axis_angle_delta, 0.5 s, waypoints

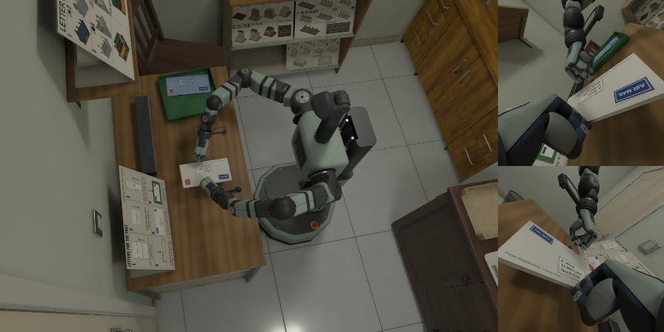R 554 -78 917, 14 26 -96, 42 86 29, 0, tips 17 37 68, 15 38 104, 5 37 63, -9 34 56. L 551 48 916, 16 -24 -96, -49 82 -29, 0, tips 18 -37 67, 15 -37 104, 5 -37 62, -8 -33 56. Base. Camera 589 624 2589, -13 -35 -93, -98 19 7

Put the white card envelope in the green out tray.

right position: -0.1 0.4 0.1; rotation: 0.66 -0.16 0.73 0.6; gripper: 0.0; thumb: 0.0 0.0 0.0; index: -0.3 2.1 0.4; middle: 0.0 -0.1 0.0; ring: 0.0 0.0 0.0
left position: -0.1 -0.7 0.2; rotation: -0.69 -0.10 -0.71 0.5; thumb: 0.0 -0.1 0.0; index: -0.3 -2.1 0.4; middle: 0.0 0.1 0.1; ring: 0.0 0.0 0.0
base: 0.0 -14.5 0.2
